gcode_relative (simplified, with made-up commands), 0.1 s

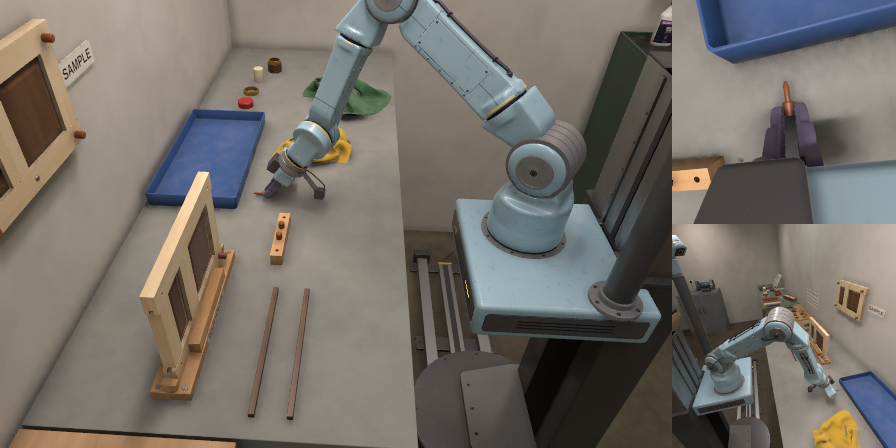R 609 -155 18, 59 0 -81, 1 -100 0, 11. Base. Camera 408 843 745, 3 -77 -63, -100 -6 2

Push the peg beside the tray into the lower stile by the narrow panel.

G91 G1 X-0.1 Y6.1 Z10.4 A0.0 B0.0 C0.0 S0.4
